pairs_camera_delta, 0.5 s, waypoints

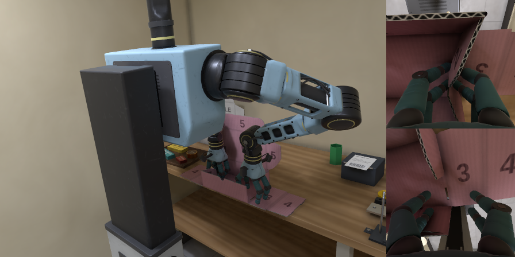R 213 230 1093, 8 91 41, 57 29 -77, 70, tips 19 -43 132, 19 43 131, -19 43 131, -19 -43 131. L 108 202 1275, 10 95 30, -67 -16 72, 0, tips 17 7 129, 19 -5 130, -19 -4 130, -19 9 129. Base. Camera 1410, -10 -95 -31

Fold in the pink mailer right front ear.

R: position x=+17 y=+8 z=-13 rotation rx=+5.5 ry=-1.8 rz=+0.9 grip=+1 thumb thumb_x=+0 thumb_y=+0 thumb_z=-1 index index_x=+0 index_y=+0 index_z=-1 middle middle_x=+0 middle_y=+1 middle_z=-1 ring ring_x=+0 ring_y=-2 ring_z=+0 | L: position x=-2 y=+10 z=+5 rotation rx=+0.2 ry=+0.1 rz=+0.3 thumb thumb_x=+2 thumb_y=-18 thumb_z=-10 index index_x=+0 index_y=+30 index_z=-20 middle middle_x=+0 middle_y=+27 middle_z=-19 ring ring_x=+0 ring_y=-26 ring_z=-15 | base forward=+0 left=+0 turn_left=+0.0
